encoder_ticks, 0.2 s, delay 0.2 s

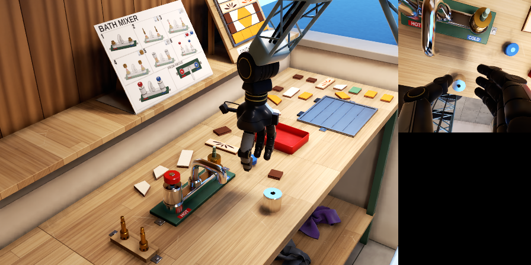R joints 5 27 -13 117 10 37 58, 614 -147 142, 0 0 -100, 14 -99 0, 50, tips 0 -38 176, 30 36 178, 0 36 179, -30 36 178. Torso joints 574. Camera 111 793 820, 52 -70 -49, -81 -59 -2
2101,2356,1906,3374,2158,2474,2711,50,0,-38,176,30,36,178,0,36,179,-30,36,178,574

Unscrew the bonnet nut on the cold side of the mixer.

1996,2413,1776,3274,2255,2544,3147,50,0,-38,176,30,35,178,0,36,179,-30,36,178,574
